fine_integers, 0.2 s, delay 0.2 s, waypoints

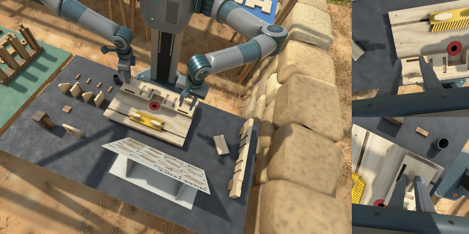R 507 -101 939, 1 0 -100, -99 -12 -1, 19. L 624 217 998, 0 0 -100, -17 -99 0, 40. Base. Camera 1116 159 1748, -49 3 -87, -18 98 13
50651,-10099,93897,-23511,20744,-139,1899,62443,21717,99819,31298,-2675,-63,4018,0,0,0

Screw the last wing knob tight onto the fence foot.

47081,-8357,93133,-25345,18531,-3,0,62520,21699,99749,31262,-2683,-17,4018,-4,-58,1
